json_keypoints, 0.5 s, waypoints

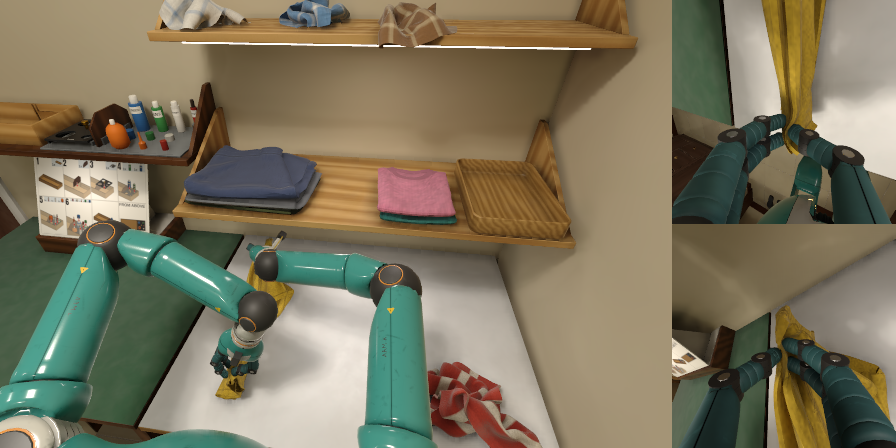R 681 127 936, 74 39 -55, 0 -82 -58, 0, tips 0 -11 146, 12 6 148, -12 7 146. L 346 102 895, 0 41 -91, 1 -91 -41, 0, tips 0 12 145, 12 -5 147, -12 -4 147. Base. Camera -28 -193 1601, 79 11 -60, 14 -99 -1
{"right": {"points": [591.7, 80.4, 1001.9, 680.7, 135.1, 942.0, 680.7, 118.7, 930.5], "thumb": [0.0, -10.9, 146.1], "index": [11.5, 5.6, 148.0], "middle": [-11.5, 6.6, 146.5]}, "left": {"points": [345.9, 52.4, 1004.4, 346.4, 92.5, 890.8, 346.2, 110.7, 899.0], "thumb": [0.0, 12.4, 144.5], "index": [11.5, -4.7, 147.0], "middle": [-11.5, -4.3, 146.6]}, "base": [0.0, 0.0, 0.000]}

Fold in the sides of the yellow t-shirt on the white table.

{"right": {"points": [591.4, 81.2, 1002.6, 681.6, 135.6, 944.3, 681.6, 119.5, 932.6], "thumb": [0.0, 19.0, 128.2], "index": [11.5, -19.6, 133.9], "middle": [-11.5, -14.8, 134.8]}, "left": {"points": [345.1, 52.7, 1004.6, 345.7, 93.0, 891.1, 345.5, 111.2, 899.4], "thumb": [0.0, -14.0, 129.9], "index": [11.5, 17.9, 134.8], "middle": [-11.5, 16.8, 134.6]}, "base": [-0.1, 0.0, 0.000]}
